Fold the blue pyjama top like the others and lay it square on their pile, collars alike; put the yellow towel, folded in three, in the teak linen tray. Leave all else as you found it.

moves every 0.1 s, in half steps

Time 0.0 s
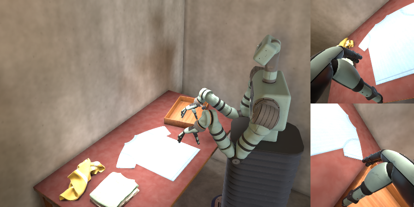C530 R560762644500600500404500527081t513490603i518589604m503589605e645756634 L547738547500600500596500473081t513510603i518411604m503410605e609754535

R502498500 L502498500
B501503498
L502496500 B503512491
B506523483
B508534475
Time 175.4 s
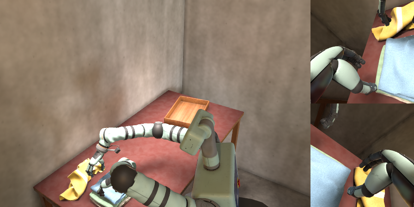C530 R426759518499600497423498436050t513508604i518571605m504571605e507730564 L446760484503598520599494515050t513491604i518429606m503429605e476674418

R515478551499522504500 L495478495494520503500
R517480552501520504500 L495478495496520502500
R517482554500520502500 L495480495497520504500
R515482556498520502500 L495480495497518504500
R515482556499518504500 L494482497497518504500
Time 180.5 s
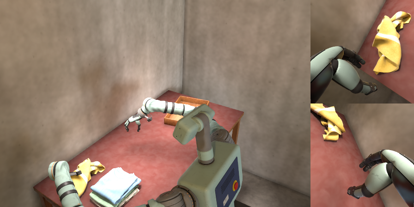C530 R468752597491600500400491503050t513508604i518571605m504571605e567725595 L391754490500600501549500413050t513492604i518429606m503429605e442729411

hold
hold
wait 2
L504496499
L504496501
L504496501
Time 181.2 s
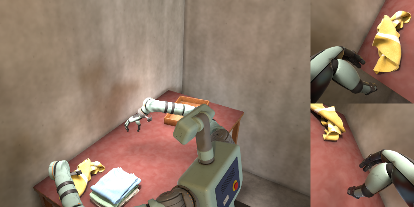C530 R468752597491600500400491503050t513508604i518571605m504571605e567725595 L391754490500600500549500413050t513492604i518429606m503429605e442729411

hold
hold
L498504500504504503500t500499500m500501500
L494508499509510507500t500498500i500501500
L492512497513514510500t500492500i500504500m500502500
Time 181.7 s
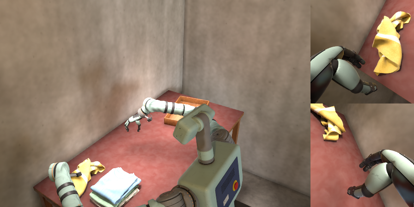C530 R468752597491600500400491503050t513508604i518571605m504571605e567725595 L391755491498600503546504411049t513491604i518429606m503430605e442731410

L492516497515514510500t500499500i500500499m500501500
L490518499515516510500t500493500i500504500m500503500
L488518502516518512500t500502500i500501500m500501500
L488522504518520514500t500502500i500501500
L490524503520520516500i500499500
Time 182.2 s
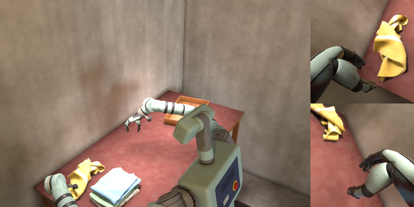C530 R468752597491600500400491503050t513508604i518571605m504571605e567725595 L387761491489597519529522407042t513487605i518433605m503432605e444739408

L490526501520520516500
L490526503522522515500
L488528504522524515500
L488530504520522516500
L493530507518518514500
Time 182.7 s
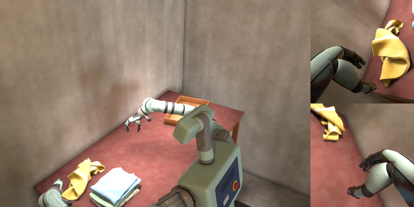C530 R468752597491600500400491503050t513508604i518571605m504571605e567725595 L383769493481589542504543410045t513489605i518432605m503432605e448751412

L493528507515516510500
L495526509513514506500
L495526511508510503500
L498524512506508503500
L500522512506508503500
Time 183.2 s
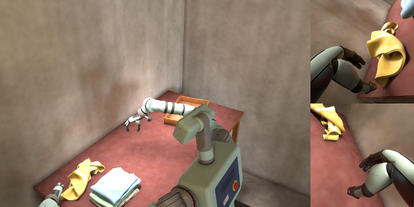C530 R468752597491600500400491503050t513508604i518571605m504571605e567725595 L381777496482583554491553416045t513489605i518432605m503432605e449756421

L501520510506508501500
L501518510506506501500
L501516510504506501500
L503512508504504501500
L505506505502502502500
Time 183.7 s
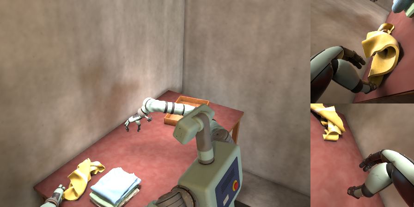C530 R468752597491600500400491503050t513508604i518571605m504571605e567725595 L380783500485579559485558420045t513489605i518432605m503432605e448755429

hold
hold
hold
hold
L504500501
L505504505
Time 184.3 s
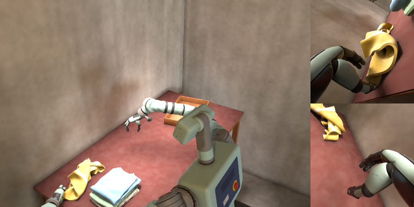C530 R468752597491600500400491503050t513508604i518571605m504571605e567725595 L380784500485579559484557420045t513489605i518432605m503432605e448755430

L505508509
L507508511
L508506513
L508502513
L508498515
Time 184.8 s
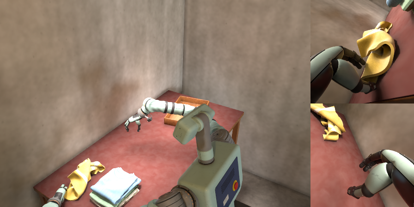C530 R468752597491600500400491503050t513508604i518571605m504571605e567725595 L381787504485579559484557420045t513489605i518432605m503432605e448755433

L508496515
L510496515
L510496515
L508496513
L507494509
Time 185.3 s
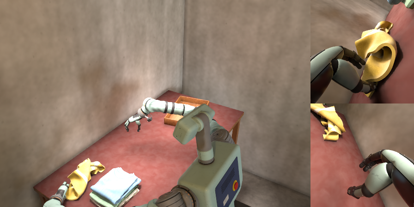C530 R468752597491600500400491503050t513508604i518571605m504571605e567725595 L382787509485579559485557420045t513489605i518432605m503432605e449755436

L507494505
hold
hold
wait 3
L506494497
hold
